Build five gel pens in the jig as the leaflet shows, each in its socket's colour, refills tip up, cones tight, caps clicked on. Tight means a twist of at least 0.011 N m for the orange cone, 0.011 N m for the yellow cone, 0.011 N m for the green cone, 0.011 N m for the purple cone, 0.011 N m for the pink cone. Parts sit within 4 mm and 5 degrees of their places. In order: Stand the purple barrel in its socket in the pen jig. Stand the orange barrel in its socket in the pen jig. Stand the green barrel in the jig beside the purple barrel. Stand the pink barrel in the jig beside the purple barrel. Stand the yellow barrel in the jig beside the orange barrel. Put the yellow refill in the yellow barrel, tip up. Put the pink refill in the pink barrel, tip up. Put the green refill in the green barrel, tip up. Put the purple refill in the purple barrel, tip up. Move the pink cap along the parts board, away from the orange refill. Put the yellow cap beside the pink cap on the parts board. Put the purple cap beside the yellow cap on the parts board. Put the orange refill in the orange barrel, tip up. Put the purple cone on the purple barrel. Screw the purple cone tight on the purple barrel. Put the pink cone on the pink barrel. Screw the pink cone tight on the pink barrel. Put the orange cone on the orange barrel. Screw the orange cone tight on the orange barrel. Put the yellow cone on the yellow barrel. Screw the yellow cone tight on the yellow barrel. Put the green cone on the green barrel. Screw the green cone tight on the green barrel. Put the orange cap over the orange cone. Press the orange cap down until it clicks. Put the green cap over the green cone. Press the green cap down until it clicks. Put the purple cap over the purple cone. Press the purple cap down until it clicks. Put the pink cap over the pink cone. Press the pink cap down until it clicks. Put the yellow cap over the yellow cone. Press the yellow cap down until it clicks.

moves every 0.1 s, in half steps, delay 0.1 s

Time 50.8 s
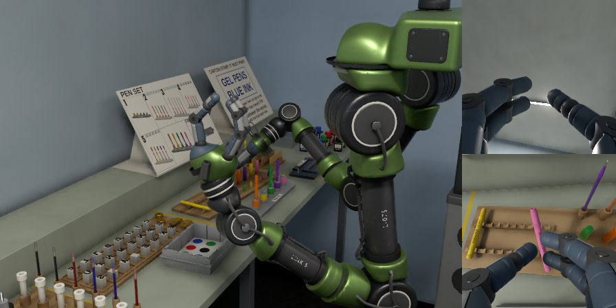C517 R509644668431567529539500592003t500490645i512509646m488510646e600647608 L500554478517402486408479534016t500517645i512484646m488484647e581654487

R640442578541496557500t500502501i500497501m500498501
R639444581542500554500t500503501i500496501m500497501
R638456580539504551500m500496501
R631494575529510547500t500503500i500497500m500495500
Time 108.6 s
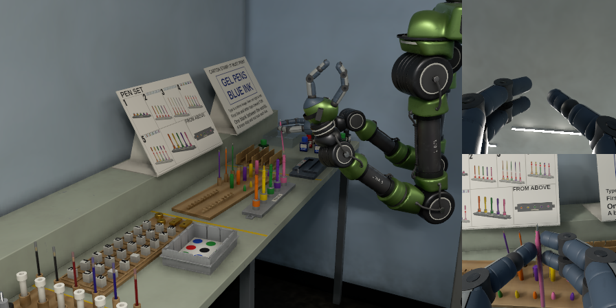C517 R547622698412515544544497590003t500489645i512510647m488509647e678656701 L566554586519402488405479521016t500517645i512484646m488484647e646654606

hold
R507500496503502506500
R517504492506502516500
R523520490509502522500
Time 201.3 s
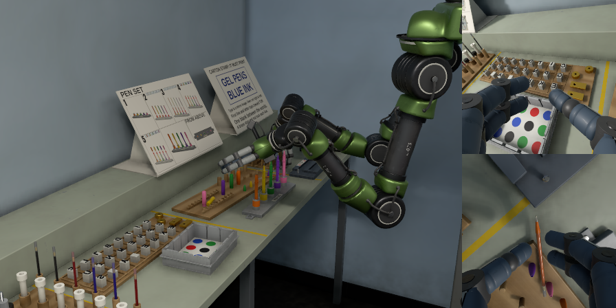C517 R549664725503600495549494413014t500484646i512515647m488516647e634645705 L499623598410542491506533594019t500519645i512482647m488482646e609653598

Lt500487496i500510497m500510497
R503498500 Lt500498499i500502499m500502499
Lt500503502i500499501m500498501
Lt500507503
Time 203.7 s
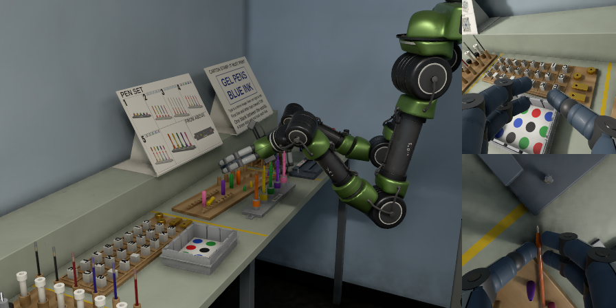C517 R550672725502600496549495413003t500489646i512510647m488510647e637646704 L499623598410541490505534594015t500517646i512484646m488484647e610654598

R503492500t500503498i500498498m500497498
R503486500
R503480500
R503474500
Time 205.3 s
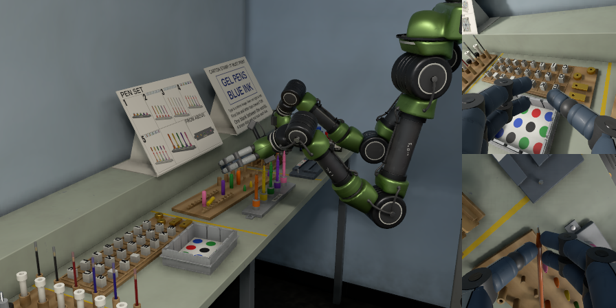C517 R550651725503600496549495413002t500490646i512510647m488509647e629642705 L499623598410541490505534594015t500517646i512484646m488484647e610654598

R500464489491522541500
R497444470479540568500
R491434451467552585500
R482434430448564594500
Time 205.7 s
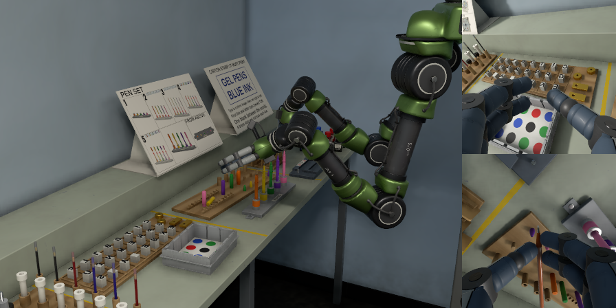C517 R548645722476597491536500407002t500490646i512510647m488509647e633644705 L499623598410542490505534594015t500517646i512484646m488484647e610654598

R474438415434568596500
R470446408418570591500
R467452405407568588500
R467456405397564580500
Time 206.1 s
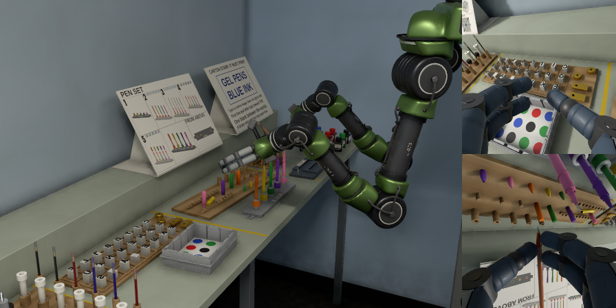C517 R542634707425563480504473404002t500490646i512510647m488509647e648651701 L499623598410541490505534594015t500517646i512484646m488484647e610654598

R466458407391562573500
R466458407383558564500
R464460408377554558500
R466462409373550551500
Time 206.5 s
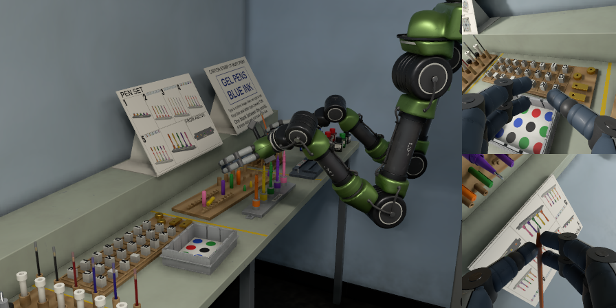C517 R535626691402513489496421439002t500490646i512510647m488509647e659654698 L499623598410541490505534594015t500517646i512484646m488484647e610654598

R466462409371546545500
R466460409368544540500
R466458409365540534500
R464456411363536528500
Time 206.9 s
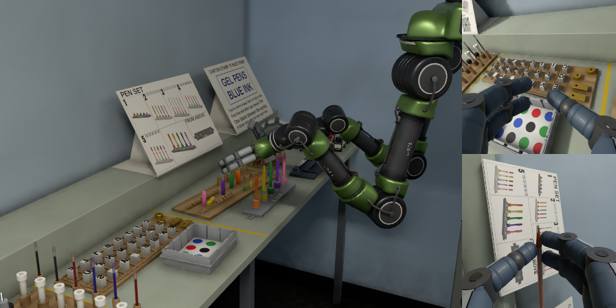C517 R529619676402488518514401508002t500490646i512510647m488509647e657653694 L499623598410542490505534594015t500517646i512484646m488484647e610654598

R464454411360532522500
R463454406358530516500
R462458402359528509500 L504498502
R462478402368524501500
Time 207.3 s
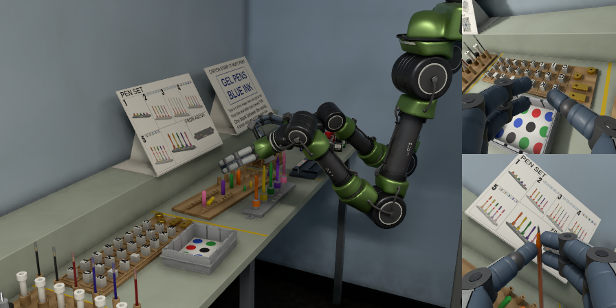C517 R522611661410501543534439572002t500490646i512510647m488509647e645648685 L499623598410541490505534594015t500517646i512484646m488484647e610654598

R463500412384520495500
R471524442417512492500
R481534471451508494500
R492530494478502496500
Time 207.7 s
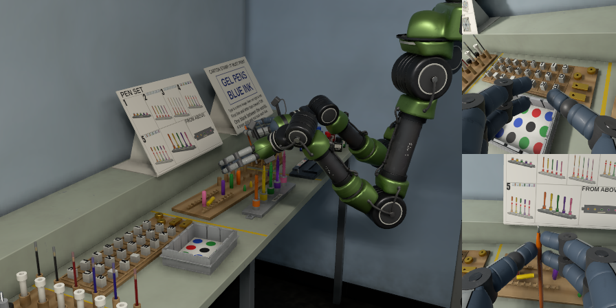C517 R516613648415531543543491590002t500490646i512510647m488509647e634641676 L499623598410542490505534594015t500517646i512484646m488484647e610654598

hold
hold
hold
hold
hold
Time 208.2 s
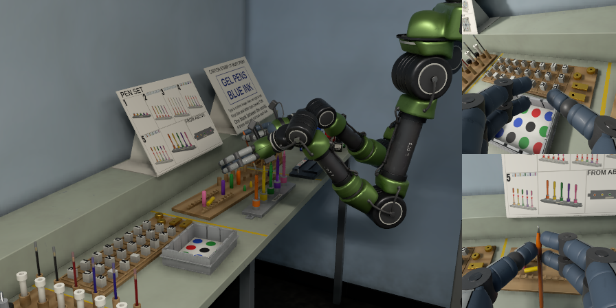C517 R515616647416534542543496590002t500490646i512510647m488509647e634641676 L499623598410541490505534594015t500517646i512484646m488484647e610654598

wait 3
R503498503
hold
hold
R507506499501500501500
R513514496504500502500
R513520496
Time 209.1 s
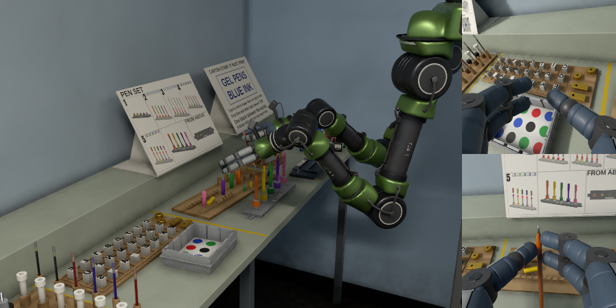C517 R515616648416534542543496590002t500490646i512510647m488509647e634641676 L499623598410541490505534594015t500517646i512484646m488484647e610654598

R509518498
R504514502
R500512503
R498508504
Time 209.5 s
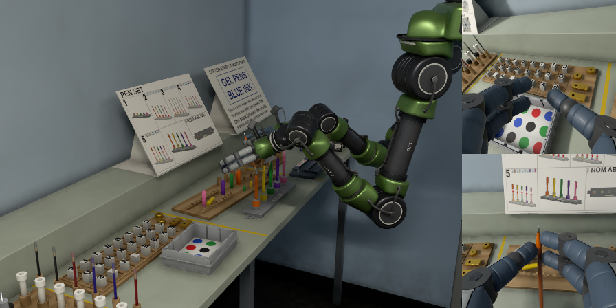C517 R516620647416533542543494590002t500490646i512510647m488509647e636642677 L499623598410541490505534594015t500517646i512484646m488484647e610654598

R500508503500500503500
R507504499502500509500
R514502495506502516500
R527502488513502526500
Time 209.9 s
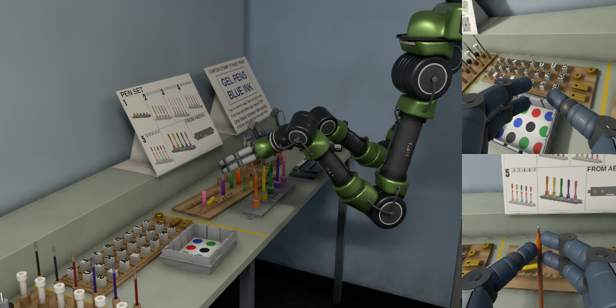C517 R516621647415531543543495590002t500490646i512510647m488509647e637643677 L499623598410542490505534594015t500517646i512484646m488484647e610654598

R533502486517500533500
R529502487513498526500
R519500494
R509498498503500506500
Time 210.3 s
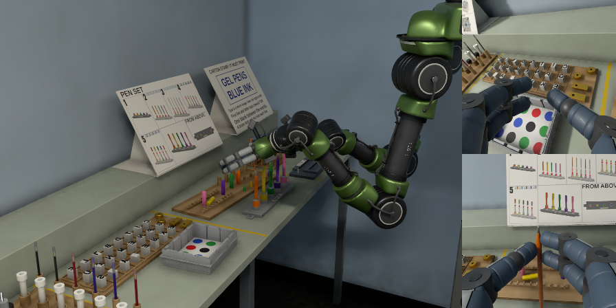C517 R520621645412514545544495590002t500490646i512510647m488509647e644646679 L499623598410541490505534594015t500517646i512484646m488484647e610654598

hold
hold
hold
R513502496505500509500
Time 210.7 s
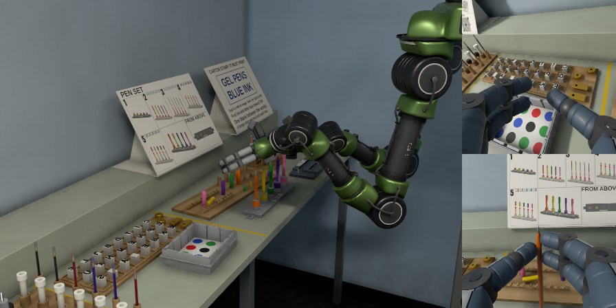C517 R521621645411512545544494589002t500490646i512510647m488509647e645647679 L499623598410542490505534594015t500517646i512484646m488484647e610654598

R522508491509500519500
R526524490512500522500
R520536492509500519500
R513550496
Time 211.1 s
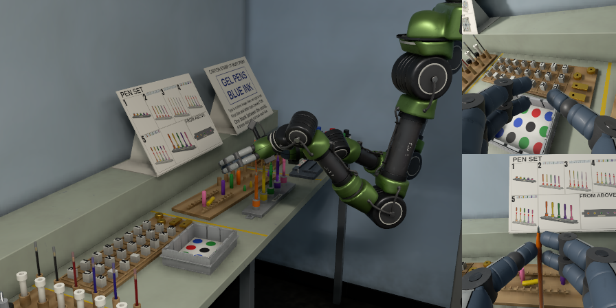C517 R523623643411502545545494589002t500490646i512510647m488509647e648648680 L499623598410541490505534594015t500517646i512484646m488484647e610654598

R507560499
R503566500
R503566500
R503560500
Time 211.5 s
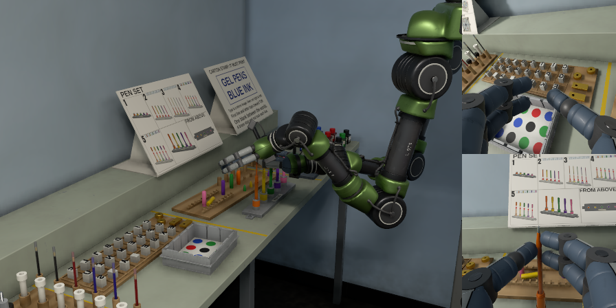C517 R524633643411499545545494589002t500490646i512510647m488509647e651650682 L499623598410542490505534594015t500517646i512484646m488484647e610654598

R504550502
R503532500
hold
R501502501
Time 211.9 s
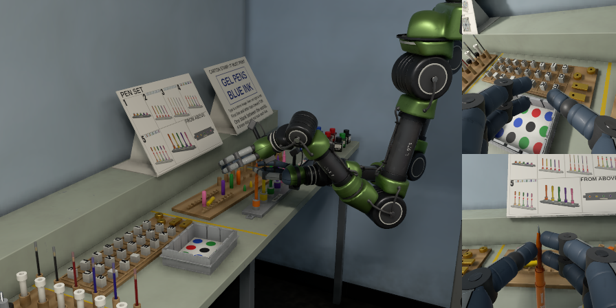C517 R524641643411499545545494589002t500490646i512510647m488509647e652650683 L499623598410541490505534594015t500517646i512484646m488484647e610654598

hold
hold
Rt500502499i500499500m500499500
Rt500499500i500499500m500499500
Rt500498500i500502500m500502500
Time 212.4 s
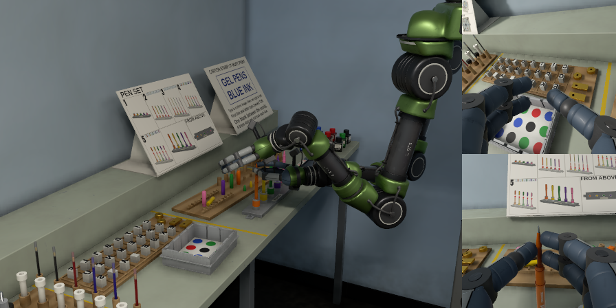C517 R524641643411499545545494589003t500490646i512510647m488509647e652650683 L499623598410541490505534594015t500517646i512484646m488484647e610654598

Rt500497500i500503500m500503500
Rt500496500i500505500m500505500
Rt500495500m500505500
hold
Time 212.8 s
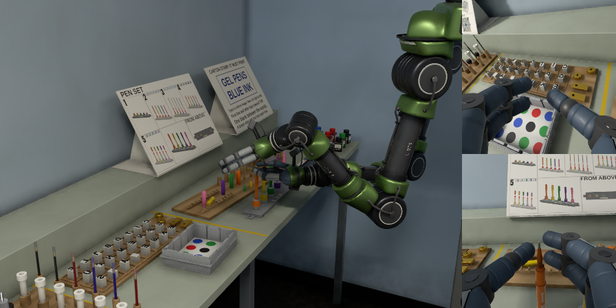C517 R524641643411499545545494589010t500486646i512513647m488513647e652650683 L499623598410541490505534594015t500517646i512484646m488484647e610654598

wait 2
Rt500500499m500500499
hold
R503496500
R514490495
R533482486
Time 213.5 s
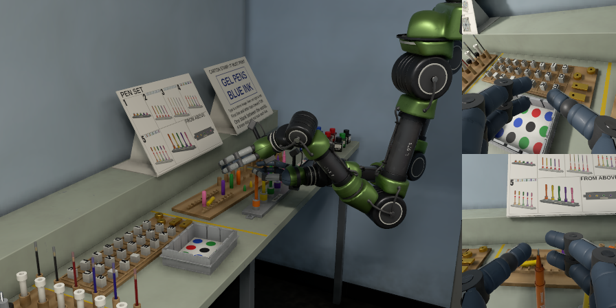C517 R524641643411499545545494589014t500484645i512515647m488515646e652650683 L499623598410541490505534594015t500517646i512484646m488484647e610654598

R549460479
R553426475
R548410478
R536414483
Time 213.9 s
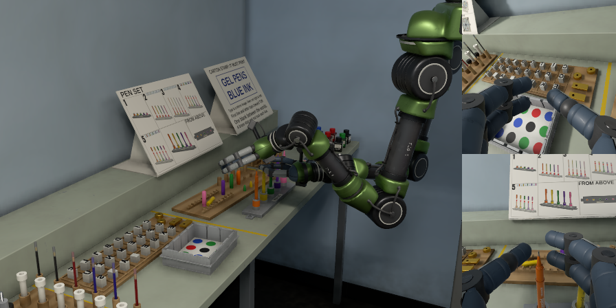C517 R530636640411499545545494589014t500484645i512515647m488515646e655651683 L499623598410541490505534594015t500517646i512484646m488484647e610654598

R524440491
R513466496
hold
hold
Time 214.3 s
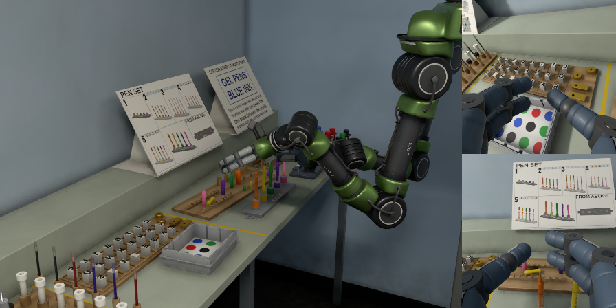C517 R535624638411499545545494589014t500484645i512515647m488515646e655651681 L499623598410541490505534594015t500517646i512484646m488484647e610654598

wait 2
R504496502 L503496500
R504490502e500492500 L503490500e500492500
R504480502e500480500 L503480500e500480500
R503468500e500468500 L501466501e500468500
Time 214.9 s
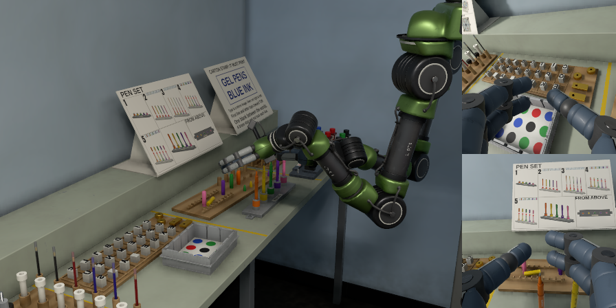C517 R535623638411499545545494589014t500484645i512515647m488515646e655651681 L499623598410542490505534594015t500517646i512484646m488484647e610653598

R503456500e500456500 L504456502e500456500
R503446500e499450499 L504446502e497450500
R501436501e497446497 L504436502e493446498
R501434501e496446498 L501432501e490444498
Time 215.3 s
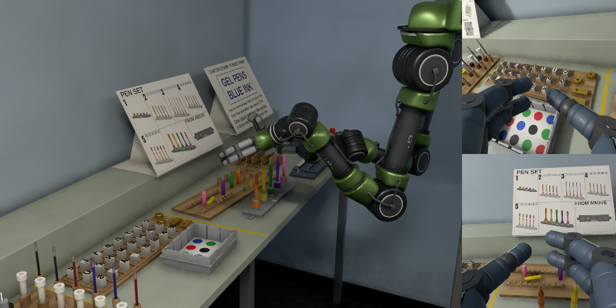C517 R535617638411499545545494589014t500484645i512515647m488515646e655644681 L499617598410542490505534594015t500517646i512484646m488484647e610647598

R503438503e499446499 L501436501e493444498
R504442502e500446500 L501442501e497446500
R504444502e500446500 L504446502e500446500
R503444500e499446499 L504444502e500446500
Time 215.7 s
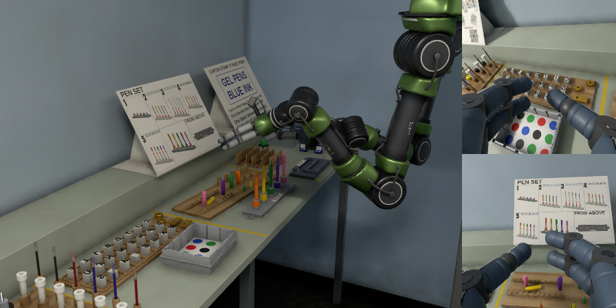C517 R535607638411499545545494589014t500484645i512515647m488515646e655635681 L499606598410541490505534594015t500517646i512484646m488484647e609638598

R503442500e499446499 L504442502e499446499
R503446500e499446499 L503444500e500446500
R503444500e500446500 L503444500e499446499
R503446500e500446500 L503446500e500446500
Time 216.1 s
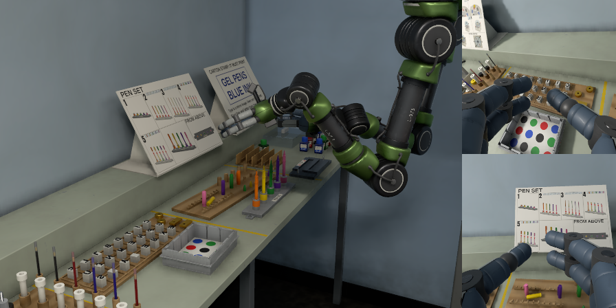C517 R535597638411499545545494589014t500484645i512515647m488515646e654626681 L499597598410541490505534594015t500517646i512484646m488484647e609629598

R504444502e500446500 L504444502e500446500
R504446502e500446500 L504446502e500446500
R504444502e500446500 L504444502e500446500
R504444502e499446499 L503444500e499446499
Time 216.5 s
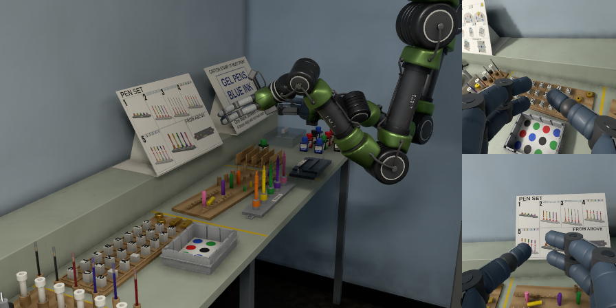C517 R535588638411499545545494589014t500484645i512515647m488515646e655617681 L499588598410542490505534594015t500517646i512484646m488484647e609620598

R501446501e500446500 L503446500e500446500
R501448501e500446500 L503446500e500446500
R501446501e499446499 L504444502e500446500
R504444502e500446500 L504444502e500446500
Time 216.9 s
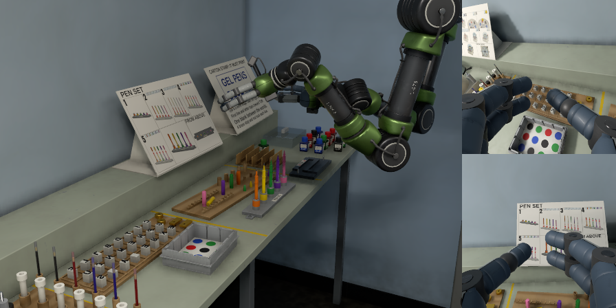C517 R535579638411499545545494589014t500484645i512515647m488515646e655608681 L499579598410542490505534594015t500517646i512484646m488484647e609611598

R504444502e500446500 L503444503e500446500
R504444502e500446500 L503446503e500446500
R504444502e499446499 L503444500e499446499
R503446500e499446499 L503444500e499446499
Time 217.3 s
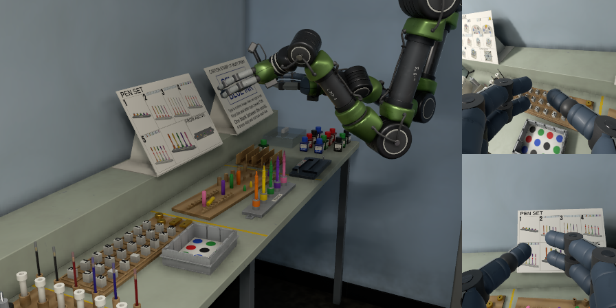C517 R535570638411499545545494589014t500484645i512515647m488515646e655599681 L499570598410542490505534594015t500517646i512484646m488484647e609601598

R503450500e500446500 L503448500e503446500
R503458500e501448501 L504458502e510448502
R504470502e503460503 L504470502e510462502
R504482502 L504482502e506478500
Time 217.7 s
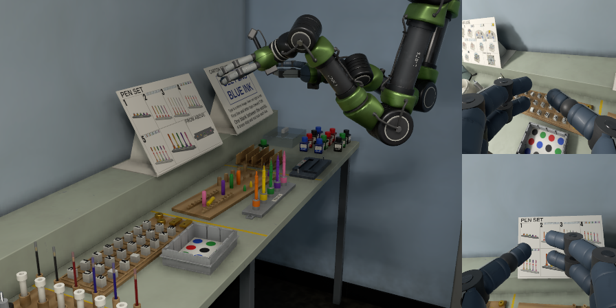C517 R535562638411499545545494589014t500484645i512515647m488515646e655590681 L499561598410542490505534594015t500517646i512484646m488484647e609592598

hold
hold
hold
R496518517499504493500 L496520493503494494500t500502500i500498500m500498500
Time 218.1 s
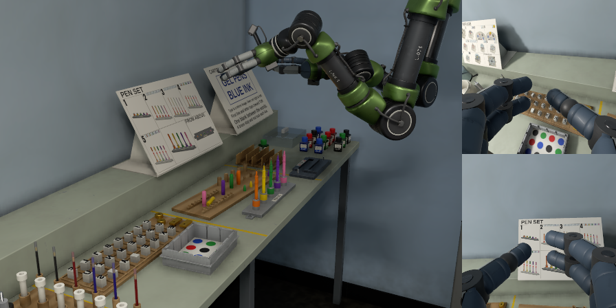C517 R535560638411499545545494589014t500484645i512515647m488515646e655587681 L499560598410542490505534594015t500517646i512484646m488484647e610590598

R490542534496508484500 L489550485505488487500
R479574560491514473500 L481590474505478479500t500502500i500498500
R474598578487518465500 L476620465505468473500
R472614596482522460500 L476642457501460472500
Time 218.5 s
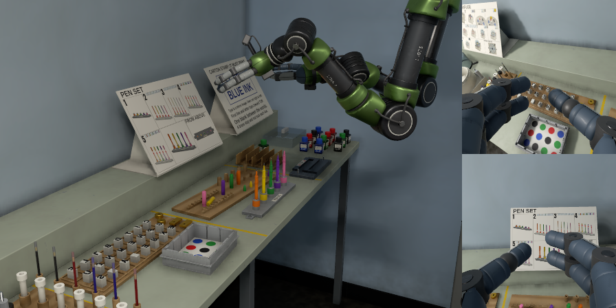C517 R532568644414509550549492587014t500484645i512515647m488515646e654587682 L496569595414549484500531595019t500519646i512483647m488482647e611590599

R474622605479524457500 L480652448500456473500
R481622612477526454500 L483654440492452480500
R488622614471526453500 L485648430485448489500
R493620617468528453500 L474616421467444517500
